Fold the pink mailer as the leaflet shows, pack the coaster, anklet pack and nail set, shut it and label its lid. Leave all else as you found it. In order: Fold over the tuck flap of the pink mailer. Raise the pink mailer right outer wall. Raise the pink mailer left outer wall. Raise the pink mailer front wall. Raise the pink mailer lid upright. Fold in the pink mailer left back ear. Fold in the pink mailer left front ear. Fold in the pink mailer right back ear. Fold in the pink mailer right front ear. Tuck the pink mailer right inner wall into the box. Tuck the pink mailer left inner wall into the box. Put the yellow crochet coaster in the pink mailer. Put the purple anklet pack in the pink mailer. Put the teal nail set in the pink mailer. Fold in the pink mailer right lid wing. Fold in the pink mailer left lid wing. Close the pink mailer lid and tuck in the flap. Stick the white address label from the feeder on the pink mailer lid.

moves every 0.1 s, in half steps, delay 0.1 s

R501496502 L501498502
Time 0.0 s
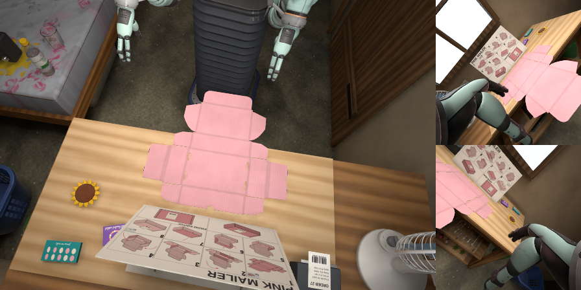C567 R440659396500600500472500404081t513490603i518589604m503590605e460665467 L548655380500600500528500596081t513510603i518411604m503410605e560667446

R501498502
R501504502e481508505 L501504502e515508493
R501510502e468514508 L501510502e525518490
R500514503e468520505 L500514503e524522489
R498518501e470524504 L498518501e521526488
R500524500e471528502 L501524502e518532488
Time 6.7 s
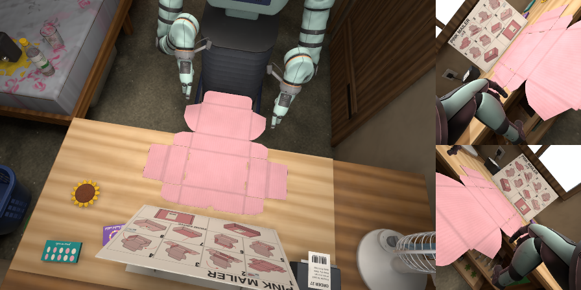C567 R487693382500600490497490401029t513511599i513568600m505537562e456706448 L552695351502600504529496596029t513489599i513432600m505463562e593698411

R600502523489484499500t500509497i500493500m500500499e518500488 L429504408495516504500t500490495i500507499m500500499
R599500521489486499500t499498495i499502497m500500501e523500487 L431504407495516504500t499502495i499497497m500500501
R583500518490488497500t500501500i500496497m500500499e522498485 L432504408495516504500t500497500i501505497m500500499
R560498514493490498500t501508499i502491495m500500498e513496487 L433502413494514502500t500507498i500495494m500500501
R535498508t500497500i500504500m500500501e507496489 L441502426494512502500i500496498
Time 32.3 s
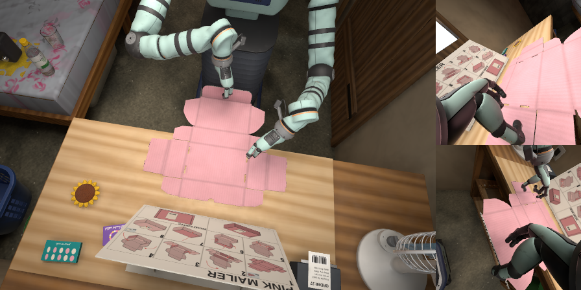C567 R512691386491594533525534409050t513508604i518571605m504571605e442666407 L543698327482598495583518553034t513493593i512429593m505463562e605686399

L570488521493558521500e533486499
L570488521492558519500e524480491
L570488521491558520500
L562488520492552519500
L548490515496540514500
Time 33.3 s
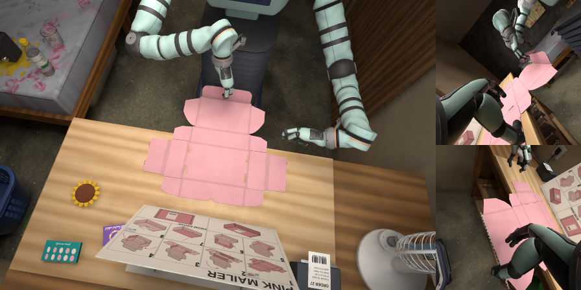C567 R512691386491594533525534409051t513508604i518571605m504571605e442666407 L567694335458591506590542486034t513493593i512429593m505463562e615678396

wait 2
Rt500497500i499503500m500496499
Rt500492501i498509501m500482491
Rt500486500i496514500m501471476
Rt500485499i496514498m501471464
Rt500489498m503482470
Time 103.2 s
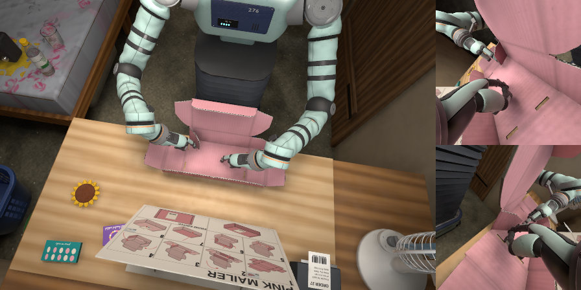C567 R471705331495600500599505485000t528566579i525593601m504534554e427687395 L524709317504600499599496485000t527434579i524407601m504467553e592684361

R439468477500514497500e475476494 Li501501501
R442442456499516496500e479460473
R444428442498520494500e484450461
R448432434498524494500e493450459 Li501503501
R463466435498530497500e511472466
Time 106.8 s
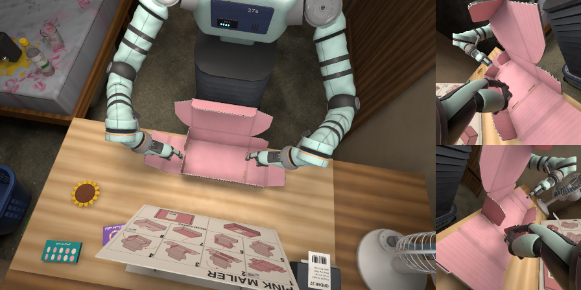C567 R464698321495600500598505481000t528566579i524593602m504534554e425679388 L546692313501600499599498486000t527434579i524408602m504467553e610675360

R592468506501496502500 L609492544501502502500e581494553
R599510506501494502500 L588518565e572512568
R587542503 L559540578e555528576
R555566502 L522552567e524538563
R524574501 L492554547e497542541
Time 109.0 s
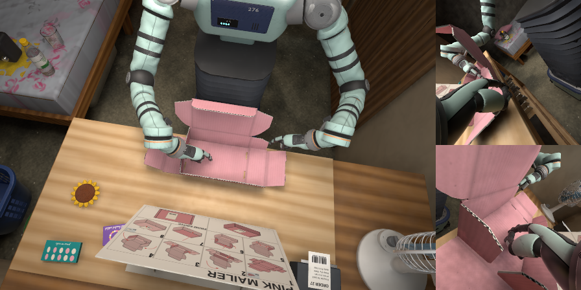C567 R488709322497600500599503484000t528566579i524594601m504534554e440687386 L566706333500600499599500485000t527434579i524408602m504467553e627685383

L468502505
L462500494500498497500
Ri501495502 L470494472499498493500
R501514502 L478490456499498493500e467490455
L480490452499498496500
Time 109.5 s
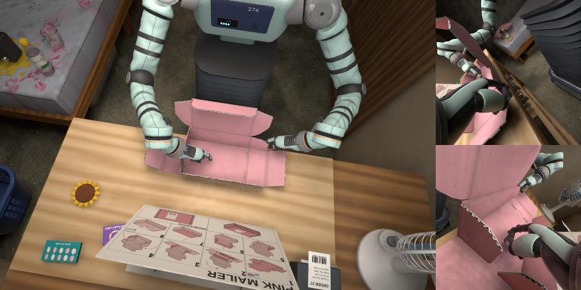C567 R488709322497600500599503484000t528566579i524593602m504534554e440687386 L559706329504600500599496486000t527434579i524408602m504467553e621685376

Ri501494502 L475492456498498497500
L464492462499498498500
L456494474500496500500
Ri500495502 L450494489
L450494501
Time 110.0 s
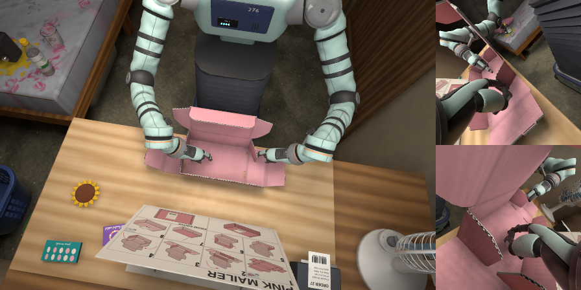C567 R488709322497600500599503484000t528566579i525592602m504534554e440687386 L551705320506600500599495487000t527434579i524409602m504467553e613683368

L450496511498504501500i500498499e464510490
Ri500494502 L451500519498514501500i500498499
L456504522500526500500
L466506522500532500500i500498499
L477506519500530500500i500498499
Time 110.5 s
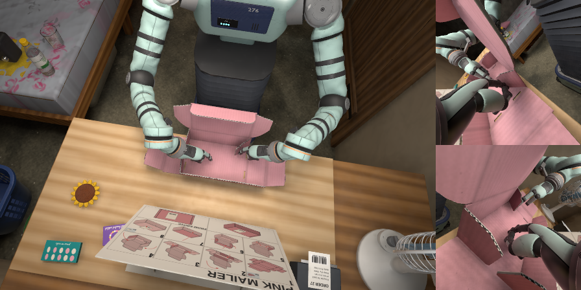C567 R488709322497600500599503484000t528566579i524593602m504534554e440687386 L538705323506600499597494477000t527434579i524408602m504467553e604684364

L487504513500522500500
hold
L498498501
Li501499500
hold
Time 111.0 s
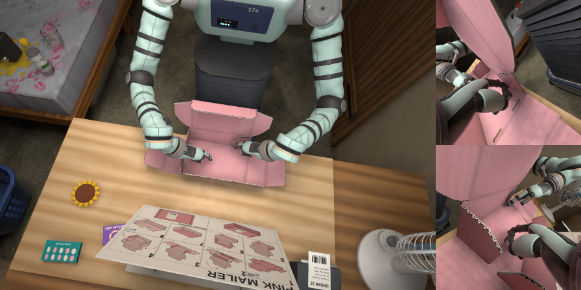C567 R488709322497600500599503484000t528566579i524593602m504534554e440687386 L534706325505600498592494462000t527434579i524407601m504467553e601683363

Li501500500
hold
L503498500
Ri499493502 L511496494500488500500
L520492487500474500500
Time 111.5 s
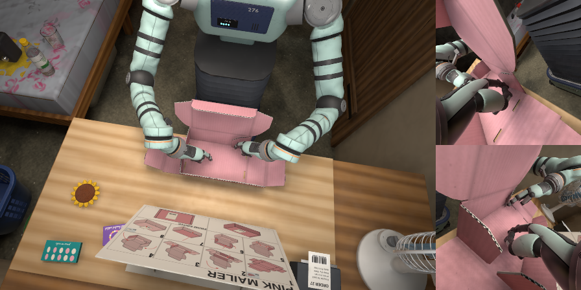C567 R488709322497600500599503484000t528566579i524593602m504534554e440687386 L534706325505600498593494463000t527434579i524407601m504467553e601683363

L529490482500470500500e517506512
L538492477500470500500i500501500
L548494477500478500500
Ri500493502 L557490475500486500500
L553468458500486503500
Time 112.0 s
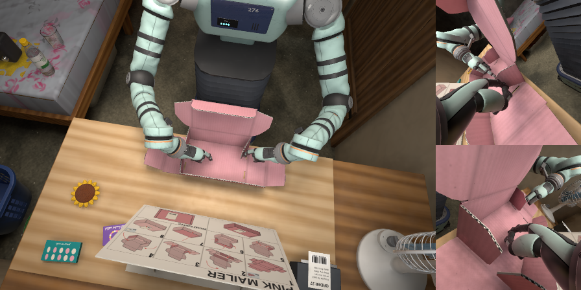C567 R488709322497600500599503484000t528566579i524592602m504534554e440687386 L545704320506600499599494487000t527434579i524408602m504467553e608684366

L544444440499484506500
Ri500492503 L534432424501480507500
L528436416499474506500e486458463
L513470423498468504500
Ri500493503 L500512436498466501500
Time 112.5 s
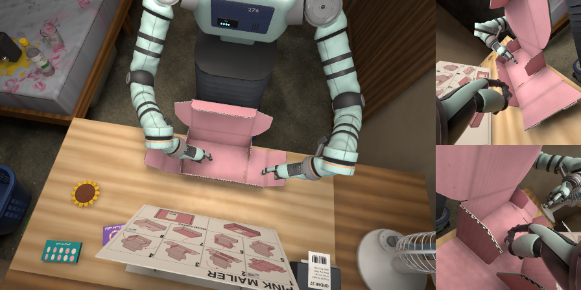C567 R488709322497600500599503484000t528566579i524592602m504534554e440687386 L555690301500600500600500507000t527434579i524408602m504467553e611674359

L497546464499478498500
L497564492
L499562511499502498500
Ri500494502 L500548523499506496500
L502524534499512493500
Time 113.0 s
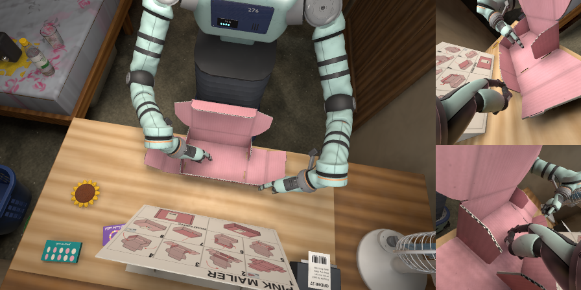C567 R488709322497600500599503484000t528566579i524592602m504534554e440687386 L554705297502600500598498518000t527434579i524408601m504467553e606679361

L498504545501518492500
L486498547501524494500i500500501
Ri499494501 L473498540502528499500e487506500
L462498530503528500500
Ri499493501 L454496519501524502500i501500500
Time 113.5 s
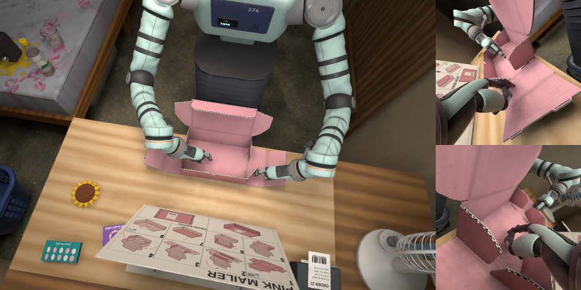C567 R488709322497600500599503484000t528566579i524592602m504534554e440687386 L551705307506600499600494498000t527434579i523408603m504467553e608681363

L449496510500514500500i502499500
Ri500494502 L448496503
Ri500495502 L451500493500490500500
L454504488500478500500i500501500
L463504486498474501500i499502500
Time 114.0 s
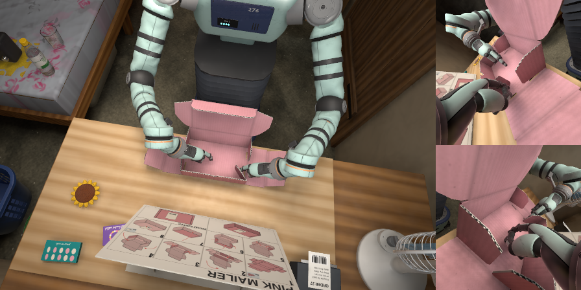C567 R488709322497600500599503484000t528566579i524593601m504534554e440687386 L537705308506600500600494495000t527434579i525409603m504467553e599680360

R500514503 L476502486498474501500
Ri500494503 L488502492i499498499
L498500497500494500500i500496498
Li500495498
Ri500492503 Li500495498
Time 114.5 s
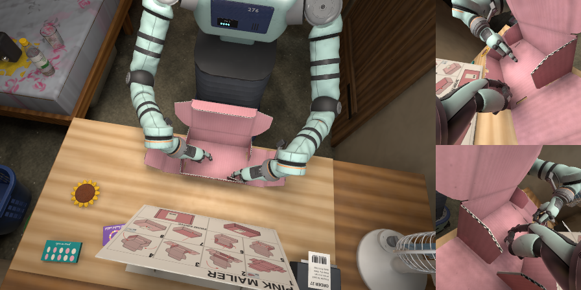C567 R488709322497600500599503484000t528566579i524593602m504534554e440687386 L532706305506600500599494510000t527434579i525409602m504467553e596681360

L503498500500502500500
L512496508500514500500
L524492514500526500500i499499499e508500501
L541492516501526502500
Ri500492503 L555490515501522502500
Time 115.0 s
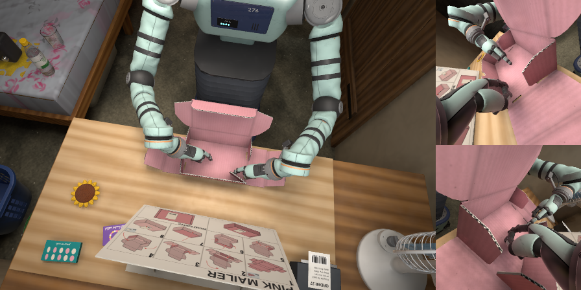C567 R488709322497600500599503484000t528566579i524593602m504534554e440687386 L537705308505600499600495495000t527434579i524406601m504467553e599681360

L560478508501514502500
L558464502501506502500i500502501
L556434499502504506500
L558414500503506513500
Ri500493502 L578430502504506518500i500501501
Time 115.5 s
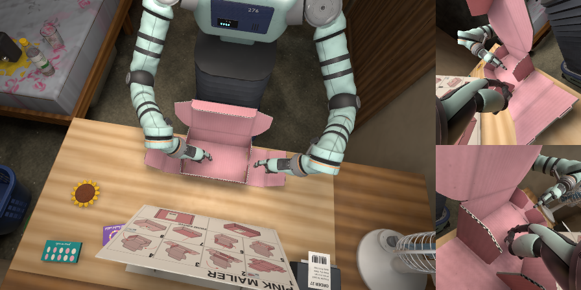C567 R488709322497600500599503484000t528566579i524592602m504534554e440687386 L551694309501600499599499487000t527434579i524407601m504467553e609676360

L597460502505504519500e556484522
L588480501504500518500e543494525
L565490502503500513500e531496519
Ri500493502 L534496501
L510498500
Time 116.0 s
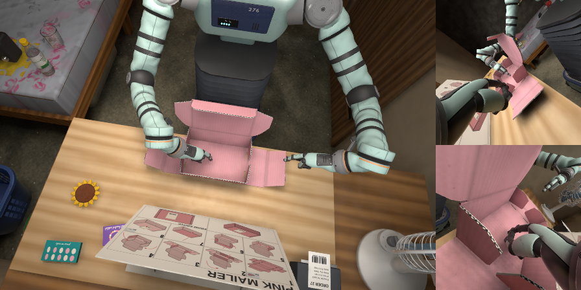C567 R488709322497600500599503484000t528566579i524592602m504534554e440687386 L572686309486599501598514485000t527434579i524408602m504467553e622672365

hold
hold
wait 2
L498500501
hold
hold
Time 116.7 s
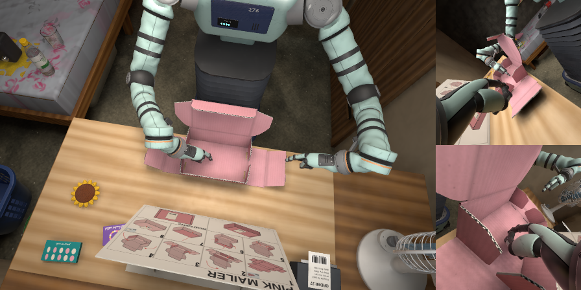C567 R488709322497600500599503484000t528566579i524592602m504534554e440687386 L572686309486599502598514485000t527434579i524408602m504467553e623671366

hold
Lt500502502m500500501
Lt499514514i498501501m500502510
Lt495536525i496502502m500491535
Lt491558524i495503502m500465548
Lt488562512i496503501m499445540
Lt489546502i497502501m499451520
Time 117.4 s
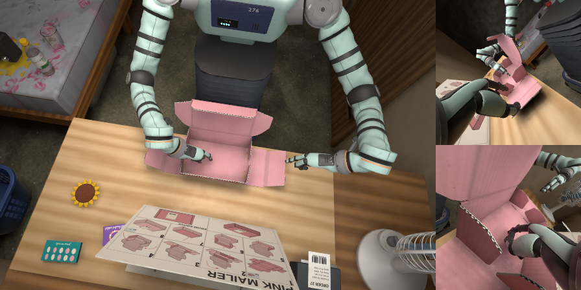C567 R488709322497600500599503484000t528566579i524592602m504534554e440687386 L572686309486599502598514485031t522474605i520409604m504452595e623671366

Lt493526497m499473504
Lt497512497m500488499
hold
Ri500493503
R498504504 L488504504501500504500t499491501i500505501m500506500
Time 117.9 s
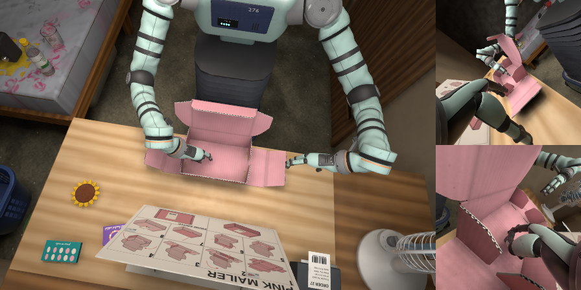C567 R488709322497600500599503484000t528566579i524592602m504534554e440687386 L572686309486599502598514485081t513511603i518411604m503411605e623671366

R497486502 L468516515502500516500t499485501i500511501m500513500
R485474504i501494502 L456522522503500523500t500484501i500513501m500513500
R463472509499498506500 L455520523503500523500t500488500i500512500m500512500
R462490510i500504498 L467512519502500516500t500488500i500511500m500512500
R479516506i500505498 L483504511t500487500i500511500m500512500
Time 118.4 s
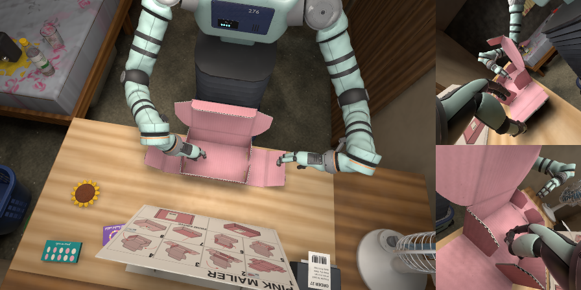C567 R483705323493600500599507485000t528566579i525586604m504534554e436685385 L562691313471596504595529486055t513493604i518426605m504426605e620679369

R494528502i500505498 L495500504t500493500i500512500m500512500
R500526500i500503499 Lt500496500i500505500m500505500
R501520502 Lt500497500i500505500m500504500
Ri499502499 Lt500493499i500504499
Lt500499500i500502500
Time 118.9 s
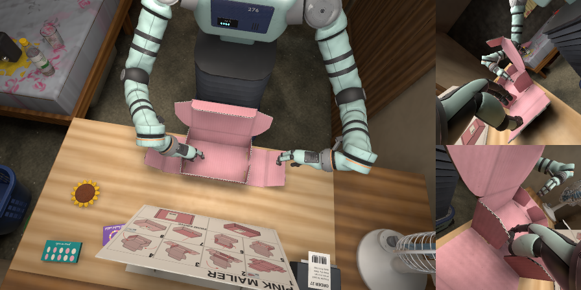C567 R481708323495600500599504485000t528566579i524591602m504534554e436686388 L561691314470595504594531486033t513483605i517438605m504438605e619681370

Lt500495499i500504499m500502499
Ri499501500 Lt500502500i500500501m500501500
Ri499500501
hold
Ri499501500
Ri499502499 Li500500499
Ri499503499
hold
Ri498502500
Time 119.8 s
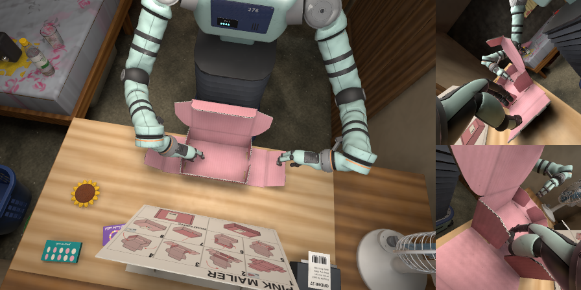C567 R481709323497600500599503486000t528566579i525592602m504534554e436686388 L561691314470595504594530486030t513482604i517440605m504440605e618681370

Ri498503499
L502508499501500504500
R503516500 L503522500502500512500
L503532500501500514500
L504536499501500514500
L500534500503500513500
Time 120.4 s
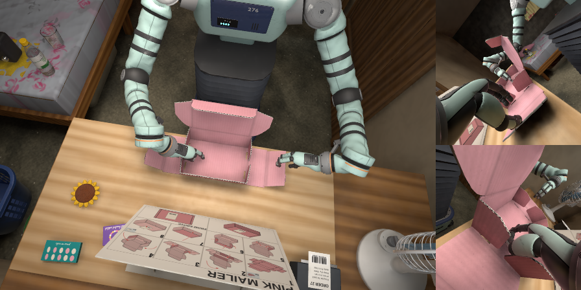C567 R481709323497600500599503486000t528566579i524592602m504534554e436686388 L561695314463593505592537486030t513482604i517440605m504440605e617684372

Ri498502500 L493526501502500512500e476522509
L486516501501500507500
L480506503
L480496503501500502500
L480490503
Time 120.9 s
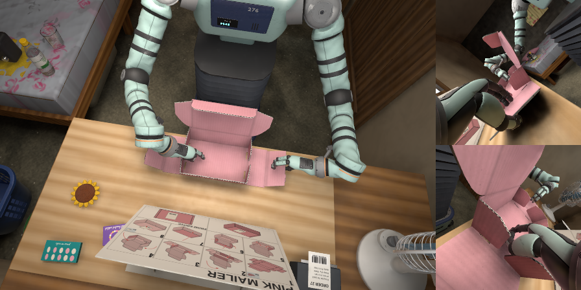C567 R481709323497600500599503486000t528566579i524593602m504534554e436686388 L558702315455589506588545486030t513482604i517440605m504440605e612689374

L481488502
Ri498501500 L481484502500500503500
L487486503
Ri498500500
L500498500t500498500
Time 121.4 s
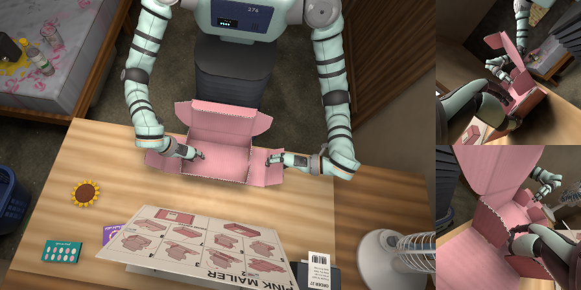C567 R481709323497600500599503486000t528566579i524594602m504534554e436686388 L553698315454589507588546486031t513483604i517440605m504440605e611689374

hold
hold
Ri498501499 L502500499503500500500t500500501i500504500m500505500
L503500498507500499500t500501500
Ri498500500 L506500498509500498500m500505500
L506502498507500499500i500504500m500505500
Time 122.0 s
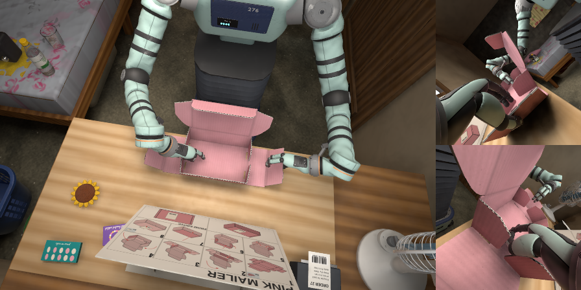C567 R481709323497600500599503486000t528566579i524594601m504534554e436686388 L553699315454588509588547488029t512484605i517442605m504443605e611689373

L506502498507498499500m500505500
Ri498499501 L506500498507498499500t500499500i500504500m500505500
L506500498507500499500i500504500m500505500
Ri498498501 L504502499509500498500i500504500m500505500
L504502499509500498500i500504500m500505500
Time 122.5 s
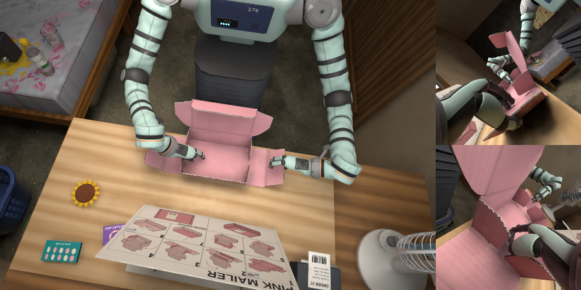C567 R481709323497600500599503486000t528566579i524593602m504534554e436686388 L554699315455588515588547491023t512484604i517447605m504450605e612687372

L506500498507500499500i500504500m500505500
L506500498507500499500i500504500m500505500
L504500499506500498500i500504500
Ri498498501 L504500499i500504500
Li500505500
